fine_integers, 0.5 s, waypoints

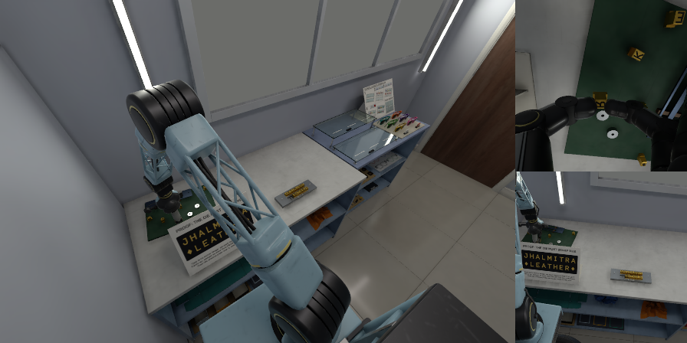R 719 209 877, 9 1 -100, 99 11 9, 8, tips 0 -17 158, 30 116 164, 0 14 160, -30 115 165. Base. Camera 11 162 1730, 62 -37 -69, -52 -86 0
71877,20874,87689,20576,22953,1015,831,0,-1744,15810,3034,11610,16435,0,1417,16047,-3034,11516,16483,0,0,0

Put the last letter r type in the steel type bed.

72717,5355,87946,20873,22877,692,0,0,-1128,15532,3034,10670,17025,0,520,15653,-3034,10024,17425,20,-4,2
